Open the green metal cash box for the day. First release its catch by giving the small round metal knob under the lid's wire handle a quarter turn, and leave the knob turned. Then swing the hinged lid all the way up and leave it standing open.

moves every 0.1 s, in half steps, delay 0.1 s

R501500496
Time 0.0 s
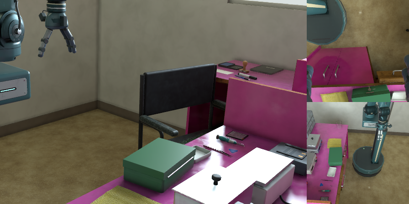C518 R424562573500600500563500578106t500437622i510562623m490562623e406479523

R501504496
R498518498e503520505
R498534498e501538504
R500544498e501546504
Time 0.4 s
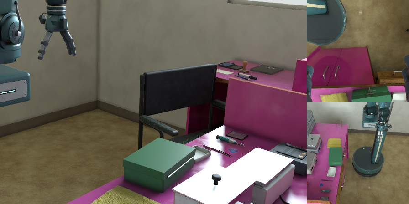C518 R424565573500600500563500578106t500437622i510562623m490562623e406480524

R500544498e503544507
R501538496e502542502
R501524496e500532500
hold
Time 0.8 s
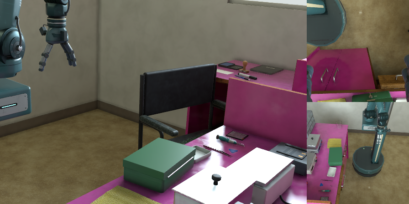C518 R424574573500600500563500577106t500437622i510562623m490562623e406490524

hold
hold
hold
hold
R507506495504508503500t500507500i500493500m500493500
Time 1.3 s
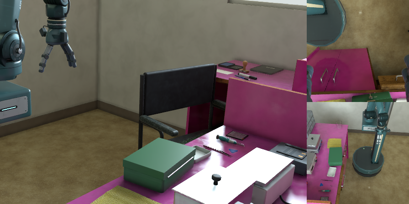C518 R424574573500600500563500577106t500437622i510562623m490562623e406492524

R516514493508518503500t500512500i500488500m500488500
R528526489511530504500t500511500i500489500m500489500
R537538486515544507500t500509499i500490499m500490499
R543544485517554507500t500507499i500490499m500490499
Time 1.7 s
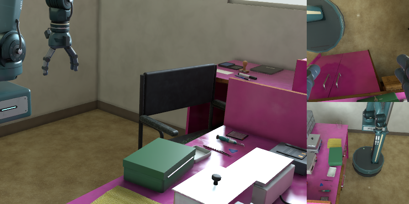C518 R428579572498600506576498565089t500448623i510551624m490551624e409492523

R545548486519560507500t500506500i500489500m500489500
R545548486519564505500t500506500i500488500m500488500
R543546485516564503500t500506500i500488500m500488500
R541546485514566500500t500507500i500489500m500489500
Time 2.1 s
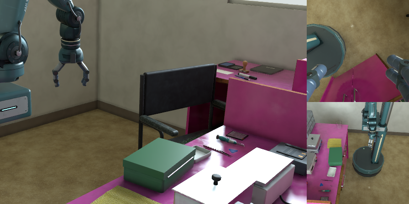C518 R437588570498598519595496530071t500454622i510540623m490540623e414493523

R541546485513566498500t500508500i500495500m500495500
R542546481511566496500t500509500i500496500m500496500
R542546479507566493500t500509500
R543544477506566491500t500501500i500496500m500496500
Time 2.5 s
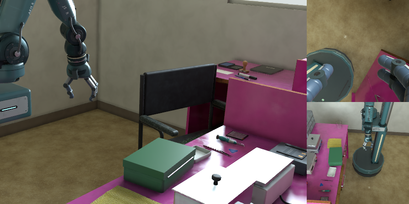C518 R448599566512596526596495474052t500465622i510530623m490530623e422497527

R541544475504564489500t500510498i500489498m500489498
R542544471503564484500t500503500i500498500m500498500
R542544467501564482500i500502500m500502500
R543540465498562477500
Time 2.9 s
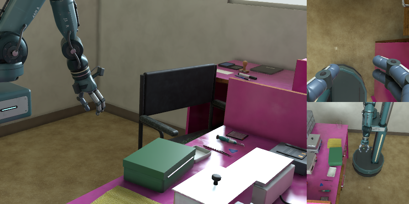C518 R457608561529594520576489436038t500471622i510524622m490524622e425501534

R543538465497560473500
R541534465497558469500i500502500m500502500
R541532465500556465500
R541530465501554460500
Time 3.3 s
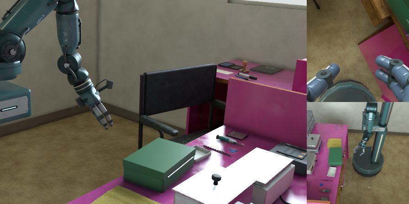C518 R468617553554584497531477408044t500470622i510528623m490528623e431514548

R540526467500552455500
R538524470502548454500
R535522472502542452500
R532520471504538452500
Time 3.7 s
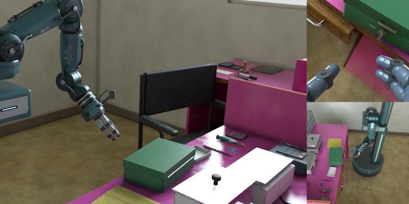C518 R476622546571566476492474404044t500470622i510529623m490529623e433527556

R527520472506534454500
R521518475508528457500
R516514476507522461500
R512510478506518468500
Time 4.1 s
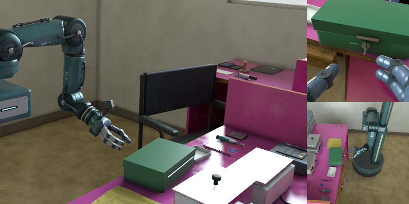C518 R483626539582539457458489410045t500470622i510529623m490529623e434548561

R507508481504514476500
R504506487503508484500
R504504490502504490500
hold
